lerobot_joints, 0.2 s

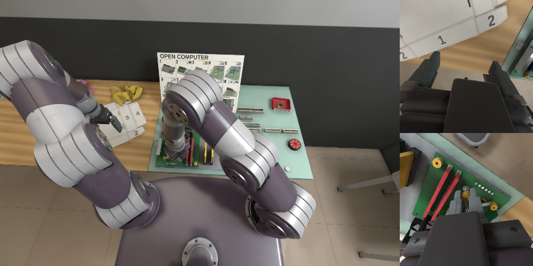R joints -53 52 -1 114 0 16 -171, 286 109 65, -1 -1 -100, -69 72 0, 15. L joints 37 25 26 97 0 32 -37, 369 425 152, 1 0 -100, 0 -100 0, 94. Torso joints 801. Base. Camera 8 6 803, 48 2 -88, 5 -100 0
{"right_j1.pos": -52.9, "right_j2.pos": 51.8, "right_j3.pos": -1.3, "right_j4.pos": 114.2, "right_j5.pos": 0.1, "right_j6.pos": 15.8, "right_j7.pos": -170.8, "right_grip.pos": 15, "left_j1.pos": 37.4, "left_j2.pos": 24.8, "left_j3.pos": 25.6, "left_j4.pos": 97.3, "left_j5.pos": 0.1, "left_j6.pos": 31.8, "left_j7.pos": -37.4, "left_grip.pos": 100, "t1.pos": 801.1, "forward.pos": 0.0, "left.pos": 0.0, "turn_left.pos": 0.0}

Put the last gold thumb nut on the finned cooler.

{"right_j1.pos": -52.9, "right_j2.pos": 52.1, "right_j3.pos": -1.1, "right_j4.pos": 114.0, "right_j5.pos": 0.1, "right_j6.pos": 15.4, "right_j7.pos": -170.6, "right_grip.pos": 0, "left_j1.pos": 37.4, "left_j2.pos": 24.9, "left_j3.pos": 25.6, "left_j4.pos": 97.2, "left_j5.pos": 0.1, "left_j6.pos": 31.9, "left_j7.pos": -37.5, "left_grip.pos": 100, "t1.pos": 801.1, "forward.pos": 0.2, "left.pos": 0.0, "turn_left.pos": 0.0}
